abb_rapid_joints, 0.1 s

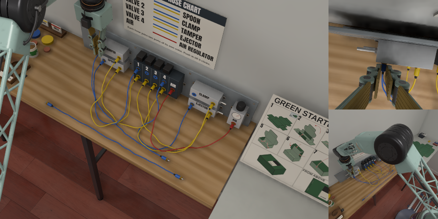R joints -11 45 79 0 56 16, 923 166 978, 0 0 -100, -10 -100 0, 11. Torso joints 86. Base. Camera 33 -484 2098, 54 20 -82, 42 -91 5
MoveAbsJ [-10.6,45.2,78.6,-0.1,56.3,16.1], vmax, fine, tool0;
g_MoveTo 10.9;
Set_torso [85.7];
Set_base [0.0,0.0,0.0];

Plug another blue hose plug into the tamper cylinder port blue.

MoveAbsJ [-10.5,45.3,78.3,0.2,56.5,15.8], vmax, fine, tool0;
g_MoveTo 22.2;
Set_base [0.0,0.1,0.0];
